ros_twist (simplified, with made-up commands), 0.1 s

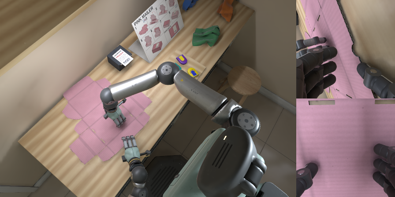R 571 -13 840, -1 2 -100, -100 -1 1, 80, tips 0 -50 144, 23 48 146, 0 48 146, -23 48 146. L 415 42 855, 72 -39 -57, -39 45 -80, 29, tips 0 26 146, 23 -21 146, 0 -21 146, -23 -21 146. Base. Camera 214 185 1999, 23 -33 -91, -75 -66 5

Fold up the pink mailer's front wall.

right_twist: {linear: {x: 0.000, y: 0.000, z: 0.000}, angular: {x: 0.00, y: 0.00, z: 0.00}}
right_gripper: {position: 0.080}
right_thumb: {thumb_x: 0.000, thumb_y: 0.000, thumb_z: 0.011}
right_index: {index_x: 0.000, index_y: 0.012, index_z: -0.003}
right_middle: {middle_x: 0.000, middle_y: 0.000, middle_z: 0.000}
right_ring: {ring_x: 0.000, ring_y: 0.000, ring_z: 0.000}
left_twist: {linear: {x: -0.004, y: -0.002, z: 0.016}, angular: {x: -0.01, y: -0.17, z: 0.04}}
left_gripper: {position: 0.029}
left_thumb: {thumb_x: 0.000, thumb_y: -0.011, thumb_z: -0.004}
left_index: {index_x: 0.000, index_y: 0.000, index_z: 0.000}
left_middle: {middle_x: 0.000, middle_y: 0.000, middle_z: 0.000}
left_ring: {ring_x: 0.000, ring_y: 0.000, ring_z: 0.000}
cmd_vel: {linear: {x: 0.000, y: 0.000}, angular: {z: 0.00}}
